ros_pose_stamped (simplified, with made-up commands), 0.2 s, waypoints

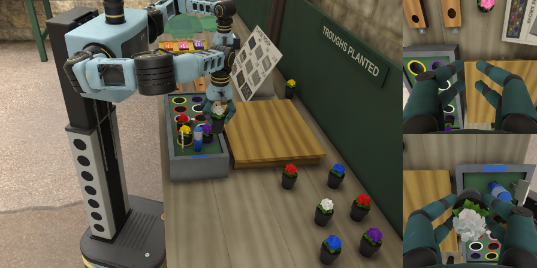R 419 -36 228, 0 0 -100, -92 -40 0, 36, tips 19 -26 131, 19 26 131, -19 26 131, -19 -26 131. L 334 379 250, 0 0 -100, 93 37 0, 16, tips 18 16 131, 19 -16 131, -19 -16 131, -19 16 131. Base. Camera 620 -992 862, -21 78 -59, 96 28 2
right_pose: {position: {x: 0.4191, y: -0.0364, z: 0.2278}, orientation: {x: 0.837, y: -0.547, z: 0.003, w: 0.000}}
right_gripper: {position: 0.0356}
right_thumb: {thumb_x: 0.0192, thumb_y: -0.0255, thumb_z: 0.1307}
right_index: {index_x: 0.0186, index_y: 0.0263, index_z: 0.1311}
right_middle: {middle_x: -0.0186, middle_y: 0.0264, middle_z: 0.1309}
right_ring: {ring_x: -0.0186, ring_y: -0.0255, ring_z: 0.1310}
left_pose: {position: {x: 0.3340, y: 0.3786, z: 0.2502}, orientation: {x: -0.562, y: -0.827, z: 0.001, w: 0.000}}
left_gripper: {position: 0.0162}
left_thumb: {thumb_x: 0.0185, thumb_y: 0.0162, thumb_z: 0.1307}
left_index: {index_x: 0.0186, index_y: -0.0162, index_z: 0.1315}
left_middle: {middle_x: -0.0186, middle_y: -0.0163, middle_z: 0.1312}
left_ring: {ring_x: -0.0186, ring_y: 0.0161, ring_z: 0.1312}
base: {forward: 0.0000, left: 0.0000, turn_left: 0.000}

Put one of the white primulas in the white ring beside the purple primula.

right_pose: {position: {x: 0.3806, y: 0.0202, z: 0.2423}, orientation: {x: 0.837, y: -0.547, z: 0.003, w: -0.006}}
right_gripper: {position: 0.0215}
right_thumb: {thumb_x: 0.0189, thumb_y: -0.0180, thumb_z: 0.1289}
right_index: {index_x: 0.0186, index_y: 0.0135, index_z: 0.1282}
right_middle: {middle_x: -0.0186, middle_y: 0.0137, middle_z: 0.1279}
right_ring: {ring_x: -0.0186, ring_y: -0.0129, ring_z: 0.1280}
left_gripper: {position: 0.0164}
left_thumb: {thumb_x: 0.0184, thumb_y: 0.0163, thumb_z: 0.1306}
left_index: {index_x: 0.0186, index_y: -0.0161, index_z: 0.1315}
left_middle: {middle_x: -0.0186, middle_y: -0.0164, middle_z: 0.1311}
left_ring: {ring_x: -0.0186, ring_y: 0.0166, ring_z: 0.1312}
base: {forward: 0.0000, left: -0.0003, turn_left: 0.000}
